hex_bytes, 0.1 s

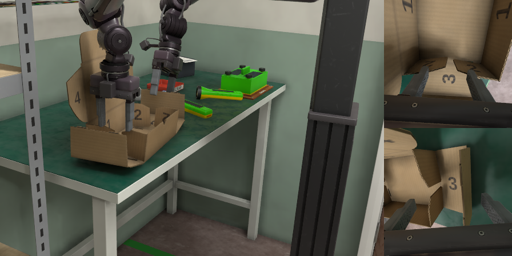R -76 359 1308, -13 92 -36, 32 38 87, 110. L -173 369 1051, -1 100 1, 94 1 -34, 64. Base. Camera 458, 1 33 94, 100 -4 0

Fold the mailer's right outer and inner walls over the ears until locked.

80483D89387380E7F4004800800800800800800671800800800
